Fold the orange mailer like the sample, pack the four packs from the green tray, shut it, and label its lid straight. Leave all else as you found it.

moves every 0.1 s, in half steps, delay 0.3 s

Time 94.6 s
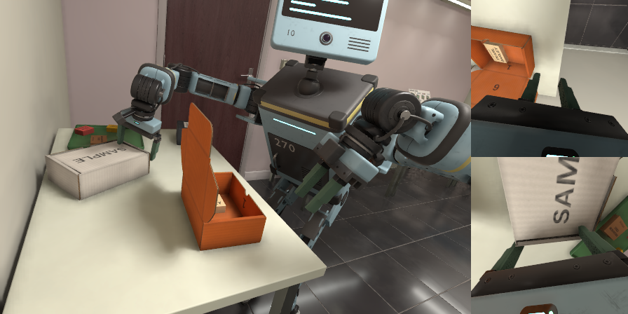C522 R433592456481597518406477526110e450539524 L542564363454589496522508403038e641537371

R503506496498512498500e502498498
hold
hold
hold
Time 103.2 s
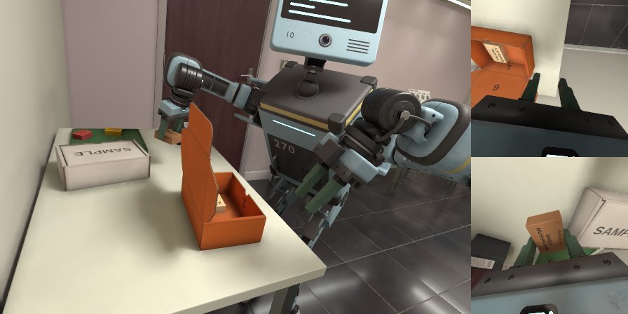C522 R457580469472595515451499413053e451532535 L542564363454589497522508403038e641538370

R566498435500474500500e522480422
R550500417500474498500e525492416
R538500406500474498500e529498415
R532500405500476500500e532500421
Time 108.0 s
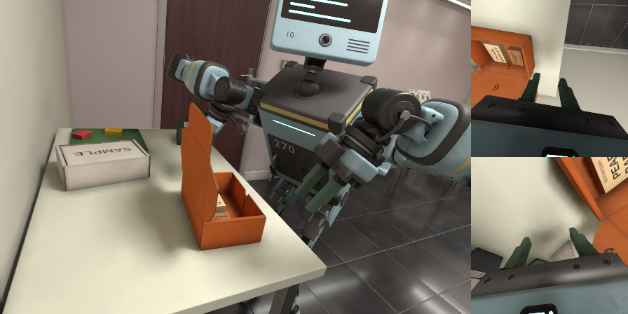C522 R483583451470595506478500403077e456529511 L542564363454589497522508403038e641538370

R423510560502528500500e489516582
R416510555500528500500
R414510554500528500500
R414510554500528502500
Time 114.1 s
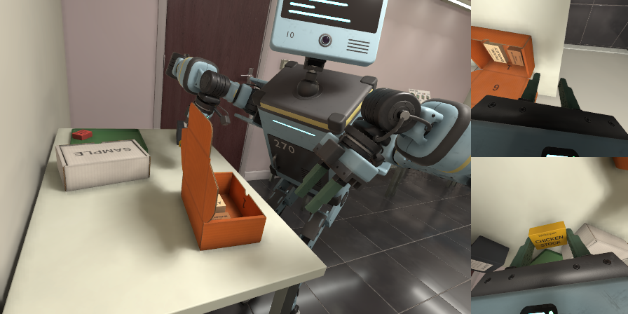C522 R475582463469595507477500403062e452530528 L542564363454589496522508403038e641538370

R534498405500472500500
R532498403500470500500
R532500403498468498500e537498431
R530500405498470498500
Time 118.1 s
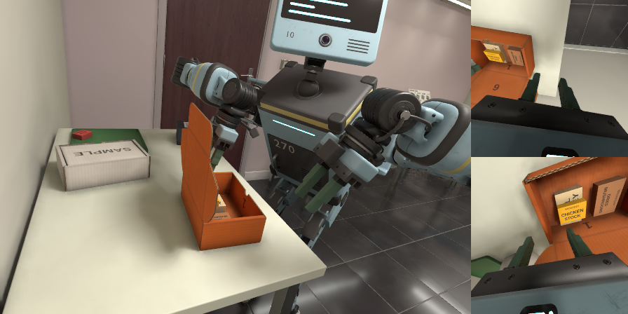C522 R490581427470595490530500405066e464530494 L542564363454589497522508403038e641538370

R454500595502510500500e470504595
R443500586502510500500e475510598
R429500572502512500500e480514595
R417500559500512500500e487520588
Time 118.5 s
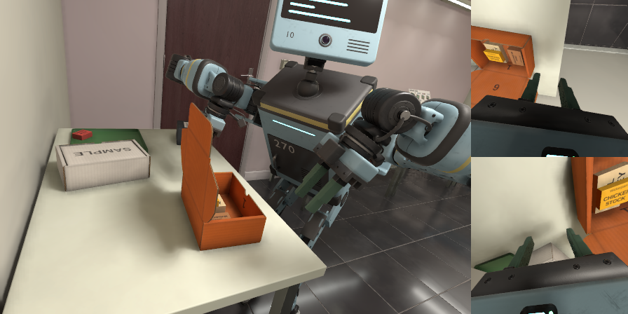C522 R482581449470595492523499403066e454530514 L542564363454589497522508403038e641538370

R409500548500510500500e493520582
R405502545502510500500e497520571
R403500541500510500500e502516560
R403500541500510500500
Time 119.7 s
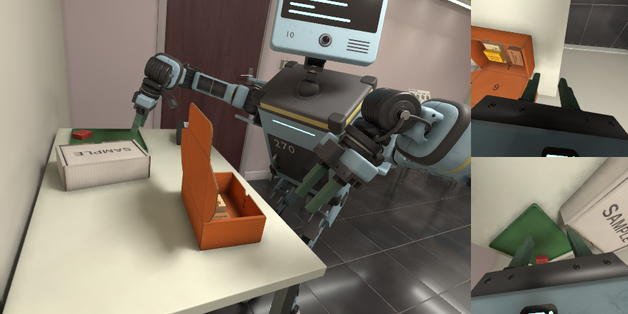C522 R425582482470595499501500400066e451541558 L542564363454589496522508403038e641538370

R404502541500510500500
R404502539500510502500
R404500539500512502500
R406510535500512502500
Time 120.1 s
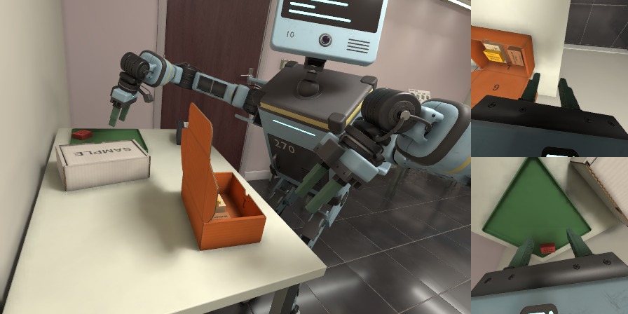C522 R401582492470595502492500400066e451542560 L542564363454589496522508403038e641538370

R411532526500510500500
R425548514498510500500
R452550500498508502500
R475540493500504502500
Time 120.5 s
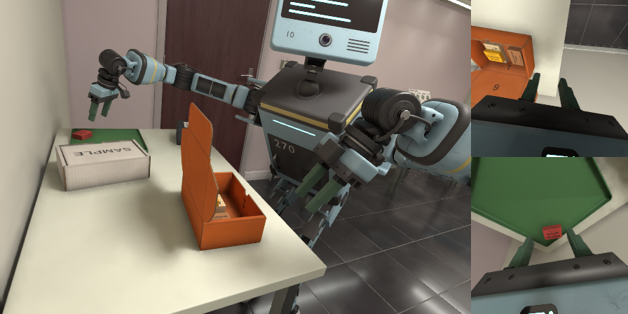C522 R380584501470595505483500401066e450542554 L542564363454589496522508403038e641538370

R491520493500502502500
hold
hold
R500500500
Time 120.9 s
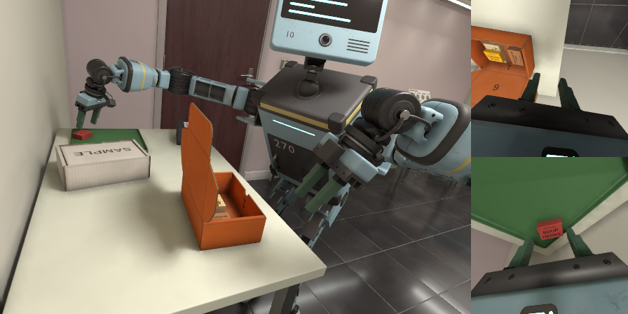C522 R371593502470595506479500402066e448546545 L542564363454589496522508403038e641538370

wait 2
R492524503502500500497
R484546504
R482550502500498500497
R486540502
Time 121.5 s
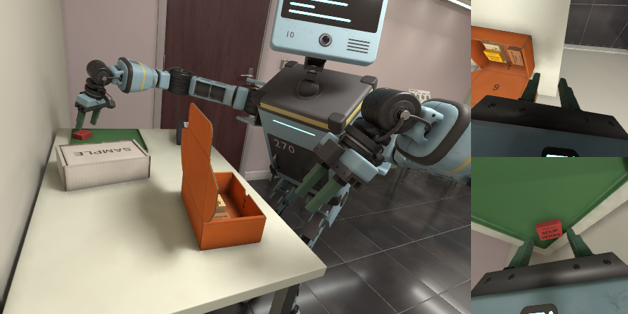C522 R370593501470595506478500402066e448546545 L542564363454589496522508403038e641538370

R494522503500500500497
hold
R500500500500500500497
hold
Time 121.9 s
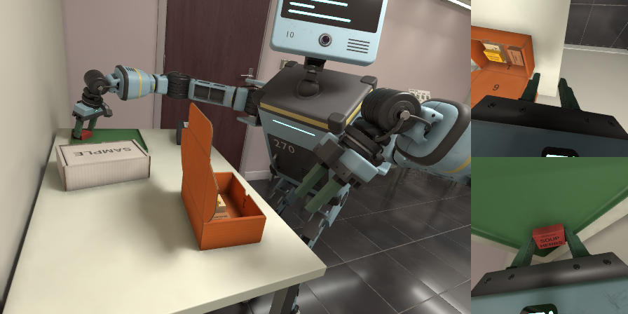C522 R367603502470595507479500402060e448550542 L542564363454589496522508403038e641538370

R500496500500500500497
R502474500500500500497
R508446501
R516420502500500500497e502462516
R524410501e507456519
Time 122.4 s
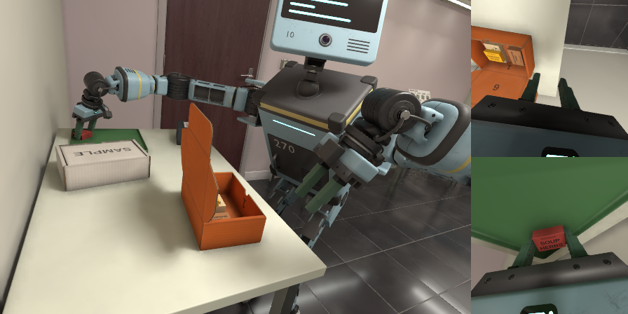C522 R367604502470595507479500402056e448550542 L542564363454589496522508403038e641538370

R549426488500496500500
R575452474500494500500
R588474466500492500497
R596492463502490498500
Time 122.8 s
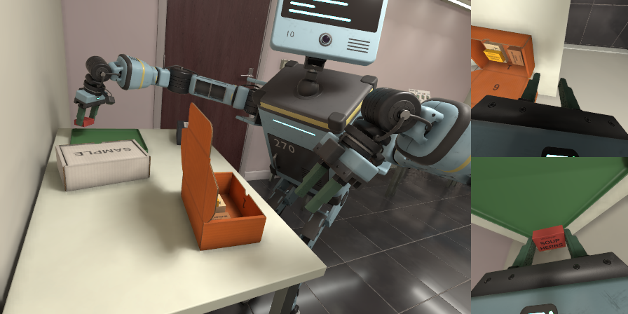C522 R370588502470595506479500402055e449543545 L542564363454589496522508403038e641538370

R597500459502490498500
R597500459500492498500
R597500459500492498500
R597500459500490498500e503492506
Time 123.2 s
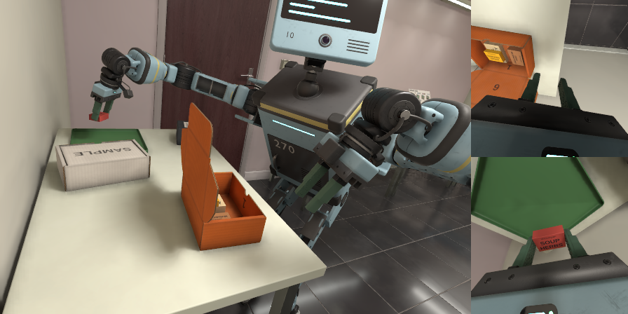C522 R389581496469595505485500401055e450541555 L542564363454589496522508403038e641538370

R597500459500490498500
R597500457500492498500
R597500457500492500500
R597500459500490500500
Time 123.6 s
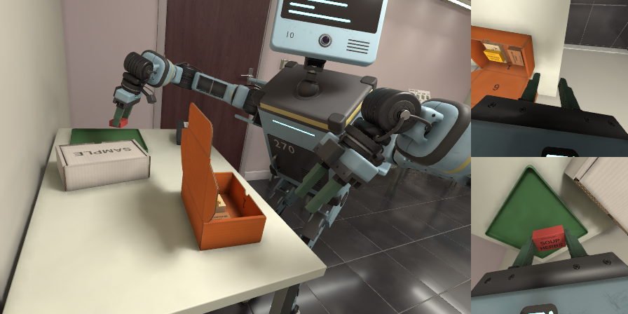C522 R410581487469595503492501400055e451541558 L542564363454589496522508403038e641538370

R597500459500490498500e496486472
R596500459500490498500e497482462
R596500459500490498500e498480454
R596500459500492498500e497484448
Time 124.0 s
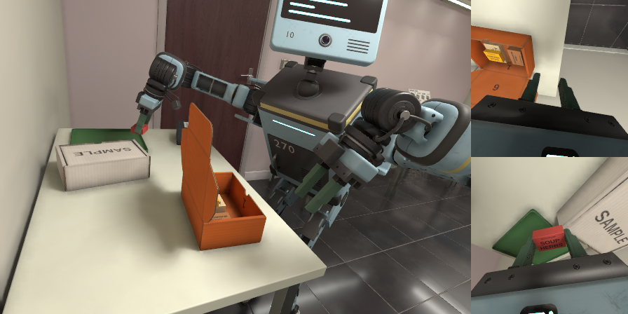C522 R432581478468595501499500400055e450539554 L542564363454589497522508403038e641538370

R596500459500492500500e498484442
R597500459500490500500e503482431
R595498457500490500500e507480427
R591498452500490498500e512480420
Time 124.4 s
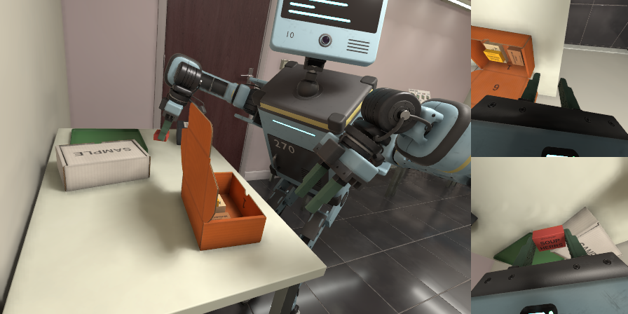C522 R453581469469595498506500400055e450535544 L542564363454589496522508403038e641538370

R579500437500490498500e517484411
R565500423500490498500e524488404
R551500411500490500500e530492403
R540500404500490500500e534494409
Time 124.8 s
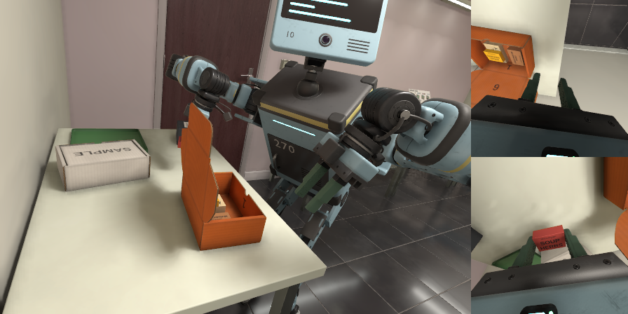C522 R474580459469595496513500401055e451531528 L542564363454589496522508403038e641538370

R535498401500492500500
R533498401498492500500
R533500401498490498500
R534500403500490498500
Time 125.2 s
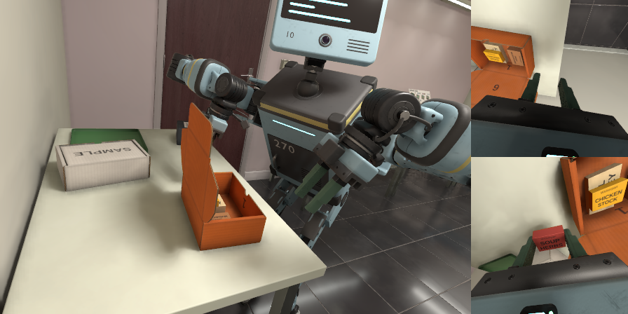C522 R486581440470595495520501402055e458529506 L542564363454589496522508403038e641538370

R533500401498490500500
R533500401498490500500
R533504401498490500500
R532512405498488500500
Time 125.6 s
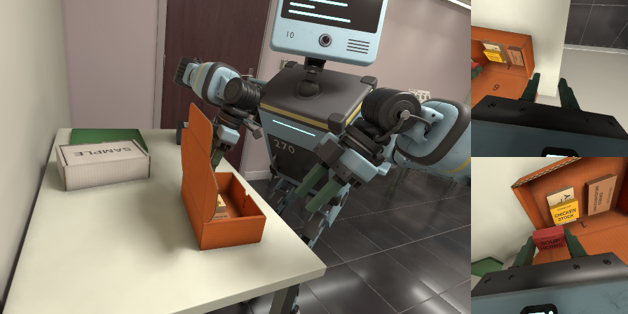C522 R494580418471595493527501404055e468530488 L542564363454589496522508403038e641538370

R525542428
R518570453
R507572477
R501558492
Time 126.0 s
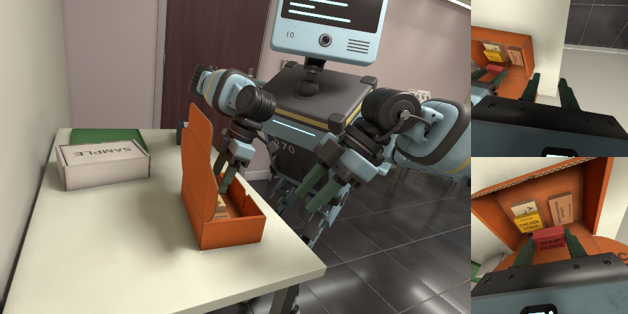C522 R501582397472595490534501406055e484533472 L542564363454589496522508403038e641538370

R500540500
R500526502500498500500
R500512500
hold
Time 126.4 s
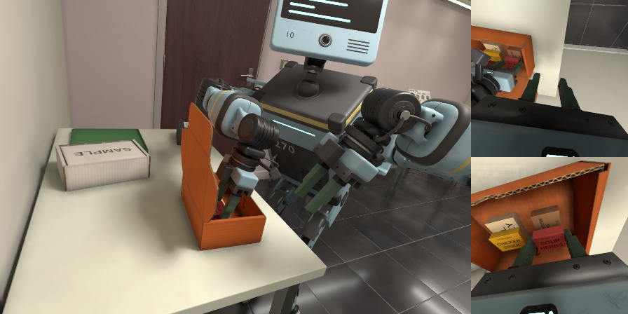C522 R504596390471595489535500406055e489541467 L542564363454589496522508403038e641538370

hold
R500500498
hold
hold
hold
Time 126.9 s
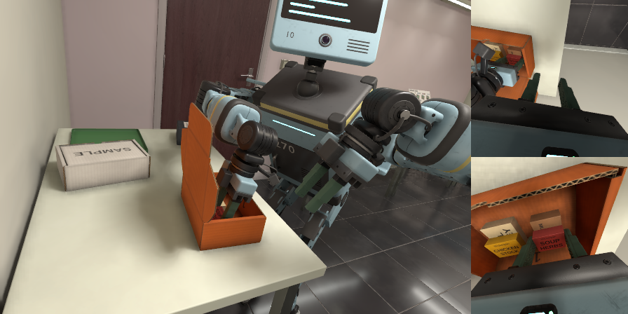C522 R504598390471595489536500407055e488542467 L542564363454589496522508403038e641538370

R498502500500500500509
hold
hold
hold
R502496502
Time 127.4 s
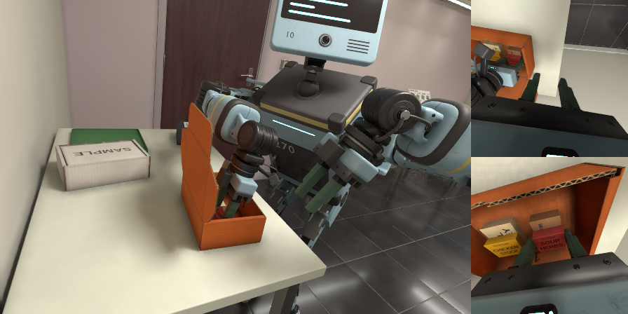C522 R504598390471595489536500407059e488542467 L542564363454589496522508403038e641538370

R506472503
R513440504
R515432506
R517440508
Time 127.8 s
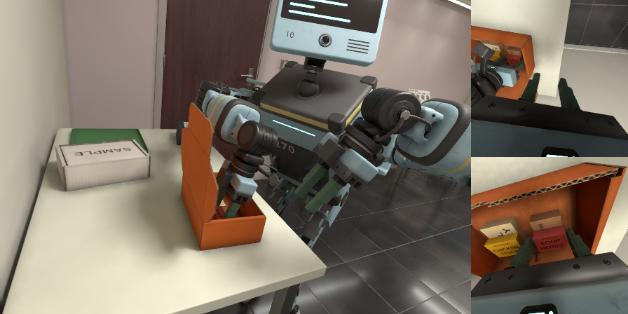C522 R504598390471595489536500407064e488542467 L542564363454589496522508403038e641538370

R517448506
R515450506
R508466503
R502488502
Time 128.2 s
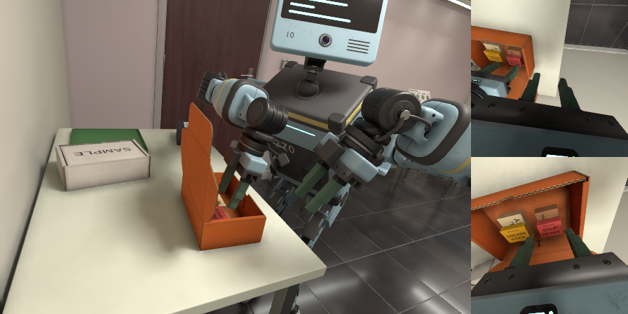C522 R507585391471595489536500407064e490535467 L542564363454589496522508403038e641538370

hold
R500500500
hold
B499502499
B498505496
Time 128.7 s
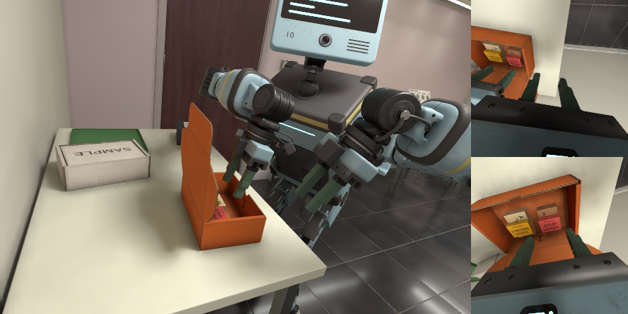C522 R509578392471595489536500407064e491532467 L542564363454589496522508403038e641538370

B497509491
B496514488
B495519485
B494522481
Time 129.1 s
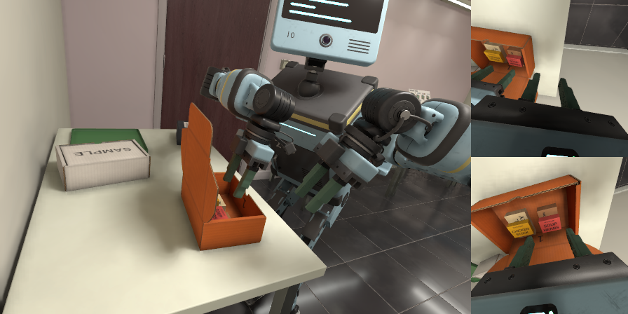C522 R510578392471595489535500406064e492531468 L542564363454589497521508403038e641538370

B494525478
B493528476
B492531474
B491534472
